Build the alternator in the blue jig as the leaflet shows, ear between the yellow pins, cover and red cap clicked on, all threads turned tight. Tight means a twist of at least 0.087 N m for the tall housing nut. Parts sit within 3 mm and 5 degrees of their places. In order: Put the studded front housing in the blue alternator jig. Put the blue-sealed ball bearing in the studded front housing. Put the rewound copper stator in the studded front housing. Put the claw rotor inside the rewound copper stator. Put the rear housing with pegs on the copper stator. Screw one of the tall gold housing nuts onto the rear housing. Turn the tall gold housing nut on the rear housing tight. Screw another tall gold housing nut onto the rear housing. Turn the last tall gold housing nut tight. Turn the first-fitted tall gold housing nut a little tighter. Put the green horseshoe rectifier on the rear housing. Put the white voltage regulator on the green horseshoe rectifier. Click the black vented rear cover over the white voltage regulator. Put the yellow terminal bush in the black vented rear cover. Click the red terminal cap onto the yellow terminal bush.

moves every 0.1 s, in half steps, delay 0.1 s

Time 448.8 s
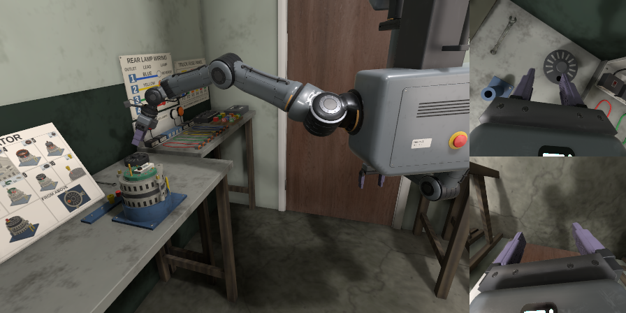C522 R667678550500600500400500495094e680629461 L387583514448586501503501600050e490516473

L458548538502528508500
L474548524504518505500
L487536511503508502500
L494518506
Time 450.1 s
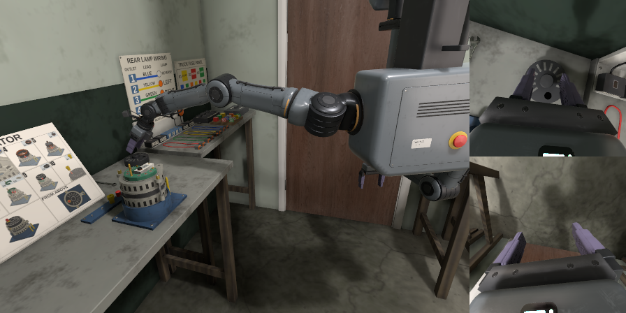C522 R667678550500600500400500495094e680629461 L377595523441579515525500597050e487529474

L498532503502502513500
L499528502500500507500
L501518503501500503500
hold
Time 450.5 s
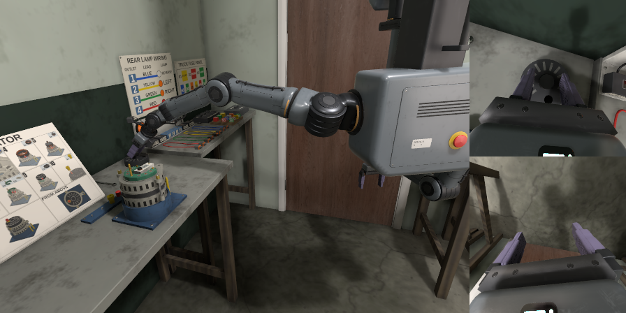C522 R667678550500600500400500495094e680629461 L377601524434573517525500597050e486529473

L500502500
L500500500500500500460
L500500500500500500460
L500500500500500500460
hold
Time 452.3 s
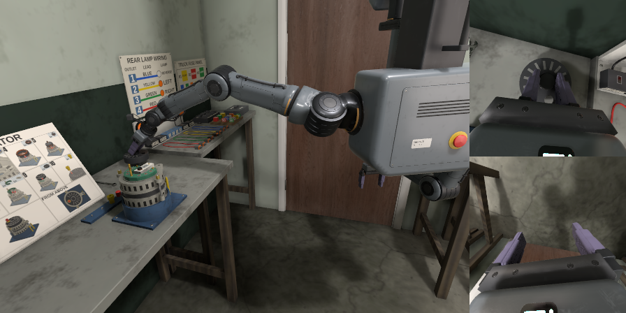C522 R667678550500600500400500495094e680629461 L378595521435573522532500595032e486520468

L523418451498528499500
L524414449498530499500
L524412449501530498500
L524412449501530498500
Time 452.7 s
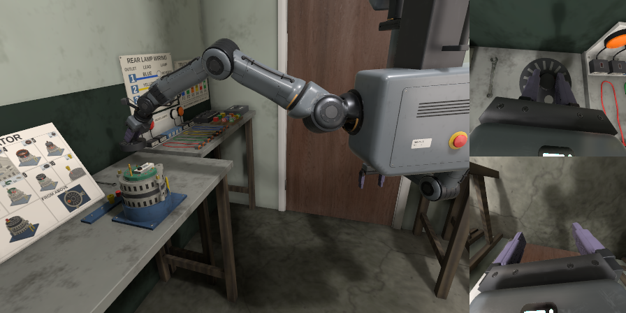C522 R667678550500600500400500495094e680629461 L383576511441573534551501586032e489503451

L525412447500532500500
L527422444500534500500e525462440
L529438441498536499500
L530462439498538499500
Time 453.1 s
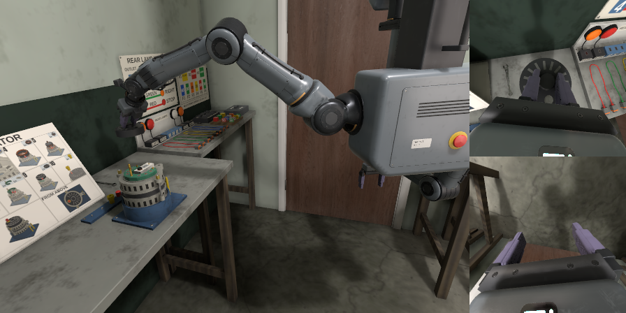C522 R667678550500600500400500495094e680629461 L388558499450572548570500572032e495492435

L531484437500538500500
L533496438500538500500
L534498436500538500500
L532500435500538500500
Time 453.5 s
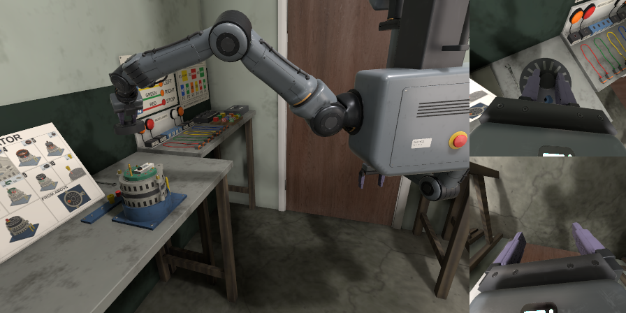C522 R667678550500600500400500495094e680629461 L396553485466573559587500549032e497491422

L532500435500538500500
L532500435498538499500
L532498435498538499500
L531498434500538500500
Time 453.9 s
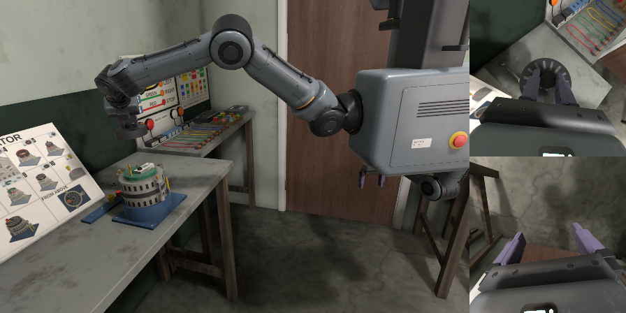C522 R667678550500600500400500495094e680629461 L403553470484573567597501523032e496496411

L531500434500538500500
L533500434498538499500
L532498433498538499500
L532498433500538500500
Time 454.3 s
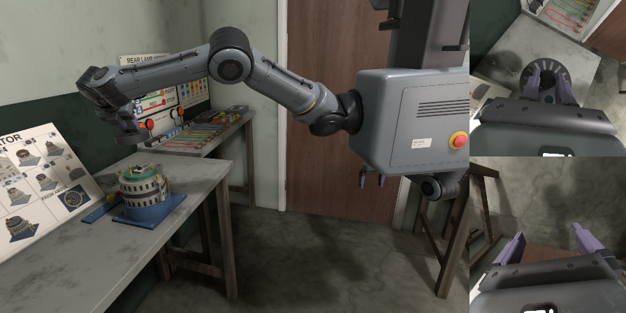C522 R667678550500600500400500495094e680629461 L410553455503573568600501495032e495503402

L533500431500538500500
L533500431498538499500
L533500431498538499500
L532500433500538500500
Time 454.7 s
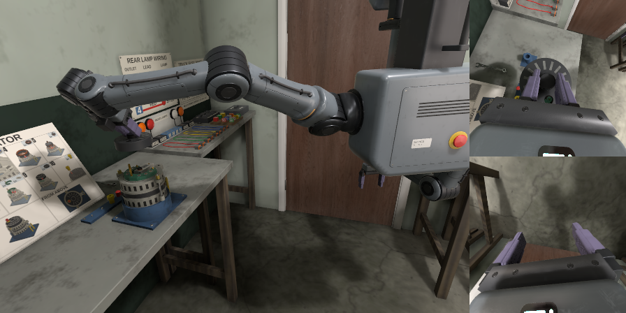C522 R667678550500600500400500495094e680629461 L417553440522573565594501467032e492512396

L529502433500536500500
L523518446498528499500e497514498
L517538464498520499500e500502500
L509542482497512501500
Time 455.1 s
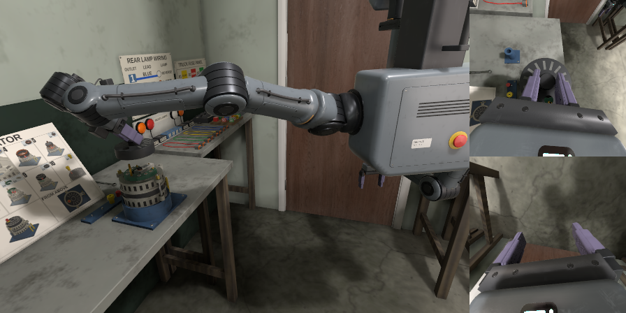C522 R667678550500600500400500495094e680629461 L423555426538573558583501444032e491519394

L501536494
L500522500
hold
hold
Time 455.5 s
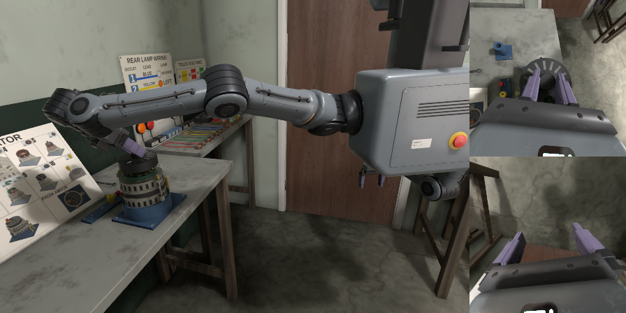C522 R667678550500600500400500495094e680629461 L425563424541573555580501440032e490520394

hold
hold
L499502497
L499508497501500498500
L500514500
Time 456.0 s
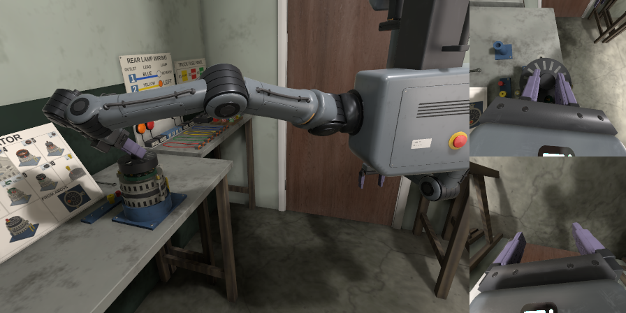C522 R667678550500600500400500495094e680629461 L425563424540573555580501440032e490520394

L502516501
L500520500
L500522500
L500520500
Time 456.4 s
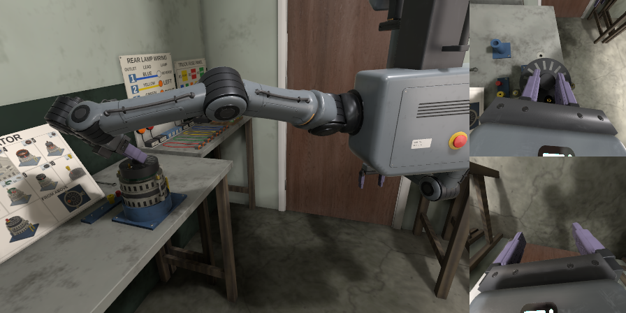C522 R667678550500600500400500495094e680629461 L425567424541573555580500440032e490521394

L498514499
L500512500
L500514500
L502520501
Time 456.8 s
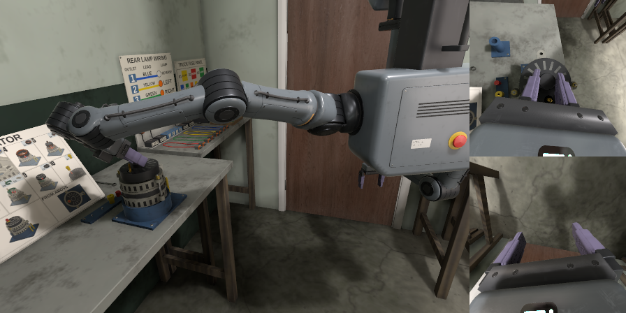C522 R666678550500600500400500495094e680629461 L424569424541572555580500440032e490522394

L502524501
hold
hold
L501514503
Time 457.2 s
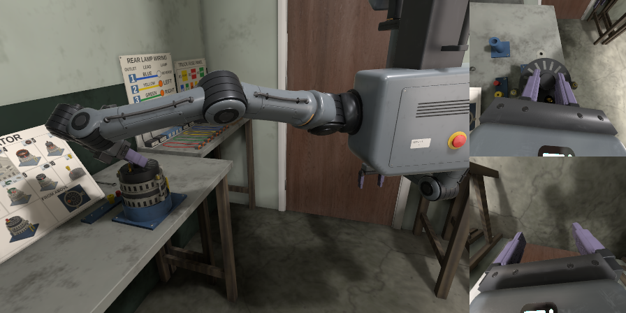C522 R666678550500600500400500495094e680629461 L425570423542571556580500440032e490523393

L501508503
L502500501
L502494501
L500492500499500502500
